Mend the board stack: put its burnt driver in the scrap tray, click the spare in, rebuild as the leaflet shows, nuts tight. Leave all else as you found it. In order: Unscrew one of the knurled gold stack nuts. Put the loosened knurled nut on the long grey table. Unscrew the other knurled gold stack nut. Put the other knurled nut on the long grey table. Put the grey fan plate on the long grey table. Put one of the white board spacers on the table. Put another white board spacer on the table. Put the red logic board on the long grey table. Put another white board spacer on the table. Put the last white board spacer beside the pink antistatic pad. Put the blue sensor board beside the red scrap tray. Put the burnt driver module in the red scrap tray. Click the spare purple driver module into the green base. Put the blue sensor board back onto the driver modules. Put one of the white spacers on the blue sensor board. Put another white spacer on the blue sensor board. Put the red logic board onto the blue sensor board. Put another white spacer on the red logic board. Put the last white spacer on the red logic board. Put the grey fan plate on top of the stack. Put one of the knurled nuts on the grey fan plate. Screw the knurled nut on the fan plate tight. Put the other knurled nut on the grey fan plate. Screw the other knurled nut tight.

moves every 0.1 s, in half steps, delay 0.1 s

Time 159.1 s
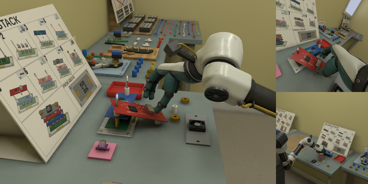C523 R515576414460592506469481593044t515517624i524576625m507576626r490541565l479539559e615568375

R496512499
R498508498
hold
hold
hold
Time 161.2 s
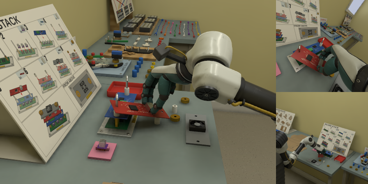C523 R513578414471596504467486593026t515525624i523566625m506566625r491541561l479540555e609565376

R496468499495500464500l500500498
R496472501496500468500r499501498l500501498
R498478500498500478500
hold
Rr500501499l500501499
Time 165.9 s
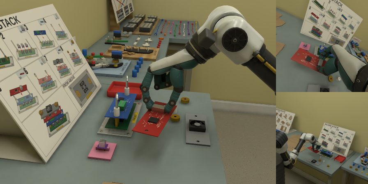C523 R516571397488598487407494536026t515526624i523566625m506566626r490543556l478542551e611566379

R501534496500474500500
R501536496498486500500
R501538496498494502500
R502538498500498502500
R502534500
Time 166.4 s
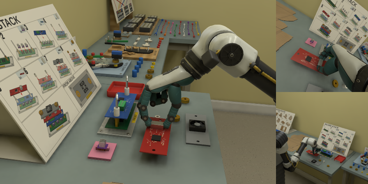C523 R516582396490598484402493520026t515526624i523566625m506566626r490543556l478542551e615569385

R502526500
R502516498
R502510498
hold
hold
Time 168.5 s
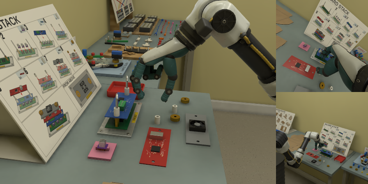C523 R512565405494599490402496518039t515520624i523573626m506574625r490540564l479539559e603563392

R460476584507500496500
R458486586507498496500
R458494586509498496500
R465504577510498498500
R470512561508500498500
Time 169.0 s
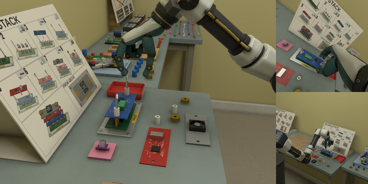C523 R501560427499600496401499517039t515520624i523573626m506574625r490540566l479539559e593551409

R483530534504500499500
R496544511
R504552499
R504550497
R502540498
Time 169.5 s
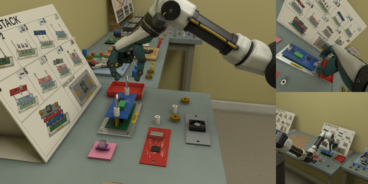C523 R497569436500600499401500516039t515520624i523573626m506574625r490540566l479539559e593549413

R502528498
R502516498
R501508496
hold
R502498498
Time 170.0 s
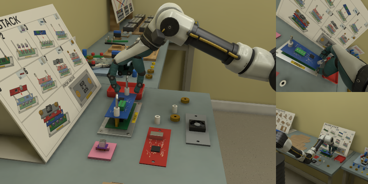C523 R497577436500600500401500516039t515520624i523573626m506574625r490540566l479539559e595552412

hold
hold
Rt500505500i500495500m500495500
hold
Rt500505500i500494500m500495500
Rt500505500i500494500m500495500
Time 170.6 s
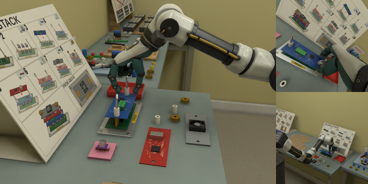C523 R497577436500600500401500516031t515524624i523569626m506570625r490540566l479539559e595552412

Rt500504500i500494500m500495500
Rt500504500i500494500m500495500
Rt500505500i500494500m500495500
Rt500505500i500494500m500495500
Rt500505500i500494500m500495500
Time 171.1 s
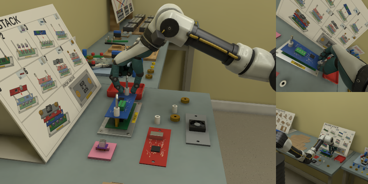C523 R497577436500600500401500516017t515530625i523561626m506563626r490540566l479539559e595552412

Rt500505500i500494500m500494500
Rt500505500i500494500m500494500
Rt500503500i500496500m500494500
Rt500504499i500497499m500498499
Rt500509497i499496498m500497497r500500498l500501499
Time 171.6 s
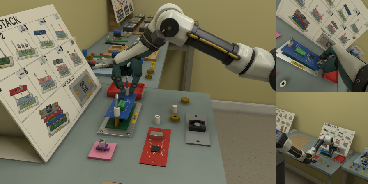C523 R497577436499600500401499516007t515533625i524555627m506557627r490540566l479539559e595552412

Rt501514495i498494497m499495496r500500497l500500497
Ri498494497m499494496
R502492498t501513496i498493498m499492497r500500497l501500497
R502488500i499493498r500500497l501501497
R502480500
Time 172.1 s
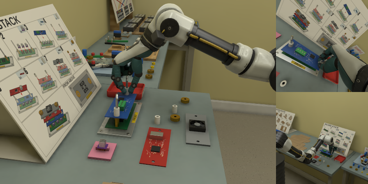C523 R497577436500600500401500516004t515536624i524553626m506557625r490540562l479539556e595552412

R502472500r500500497l500500498
R502458498r500500497l500500498
R502446498
R502436500
R502434500i498495498r499501498l500501499
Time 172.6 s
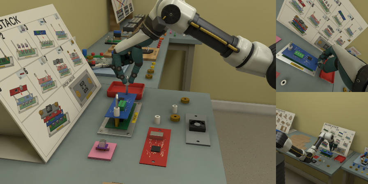C523 R497568436499600500401499516003t516536624i524552625m506557626r491540558l479540553e593550412

R513444491
R532460479
R556478466m500492496r500502499l500501499
R572490455
R576510452500500502500
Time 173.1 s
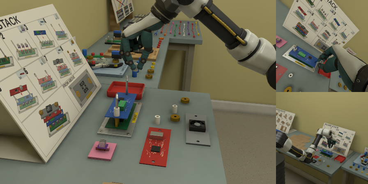C523 R505558432499600500401499516003t515536624i524552625m506557626r490541556l478541551e594550413

R568532455
R552558465
R529578480
R514586489
R507578496500500500500
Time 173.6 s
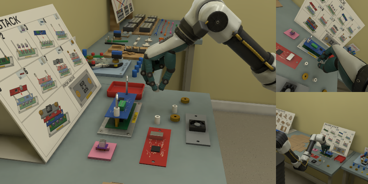C523 R517571423498600500401498516003t515536624i524552625m506557626r490542556l478542551e609563409

R504562497
R502548498
R502534498
R502522498
R502514498
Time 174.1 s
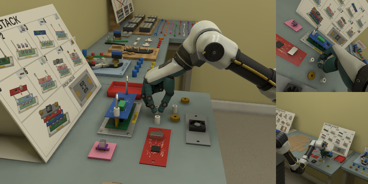C523 R518585423498600500401498516003t515536624i524552625m506557626r490542556l478542551e615567407

R502508498t500513496i499496498r500501500
R502502500
hold
hold
R502496498
hold
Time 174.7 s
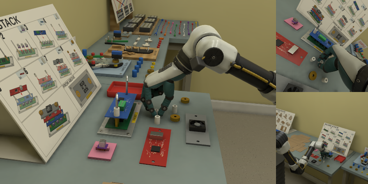C523 R518588423498600500401498516003t515536624i524552625m506557626r490543556l478542551e616567406

Rt500506498i499498499m500496498
R502498498t500499500i500499500m500499500
Rt500498500i500502500m500502500
R502496498t500496500i500504500m500504500
R502490500t500490500i502514500m500511500r500499502l500499501
R502484500i500515500m500510500r500500504l501497503
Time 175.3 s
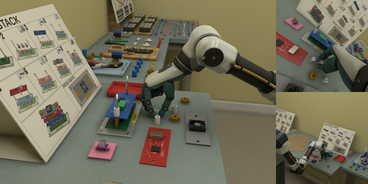C523 R518588423498600500401498516010t515533624i524555625m506560626r490543556l478542551e616567406

R502474498t500495500i500510500m500506500r500499504l500498505
R502466498r500497504l500499503
R502452498i499500500r500497504l500500502
R500436498r500499505l500501503
R494420493
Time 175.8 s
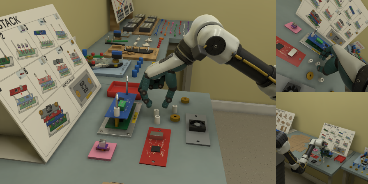C523 R518580423498600500401498516027t515526624i524567625m506568626r490540563l478539556e614566407

R485408487r500500502
R468414472r500500501l501500501
R444436454500500498500
R427462442l500500501
R420480437l500499501
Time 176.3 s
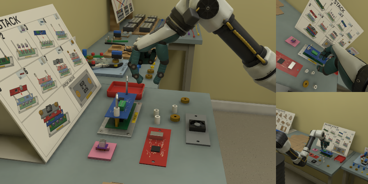C523 R509561417499600500401499517026t515526624i523567625m506568626r490540566l479540558e600559402

R425496442502498500500
R437508450
R456522464500500500500
R480538482
R497550496
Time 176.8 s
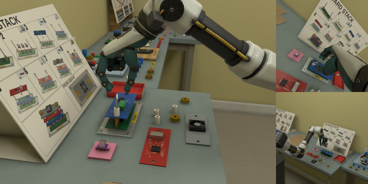C523 R492564405500600500401500516026t515526624i523567625m506568626r490540566l479539559e587549388

R502554500
R502546500
R502534498
R502522498
R502512500
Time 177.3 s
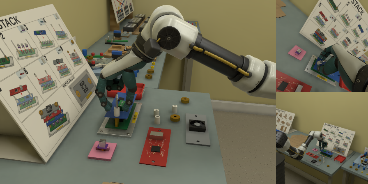C523 R492576405500600500401500516026t515526624i523567625m506568626r490540566l479539559e590552388

R502506500
hold
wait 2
Rt500505500i500496500m501494499
hold
Rt500505500i500496500m500494500
